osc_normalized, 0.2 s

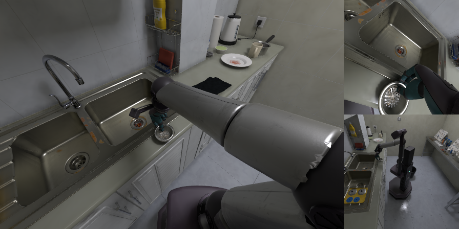R 350 218 874, -22 -24 -95, 76 57 -32, 0, tips 15 41 125, 22 52 122, 5 52 122, -10 40 66, -21 39 59. Base. Head 2 48. Camera 19 157 1334, 67 2 -74, 4 -100 0

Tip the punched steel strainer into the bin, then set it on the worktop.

[0.000, 0.000, 0.000, 0.000, 0.000, 0.000, 1.00, 0.000, 0.000, 0.000, 0.000, 0.000, 0.000, 0.000, 0.000, 0.000, 0.000, 0.000, 0.000, 0.000, 0.000, 0.000, 0.000, 0.000, 0.000, 0.000, 0.000]
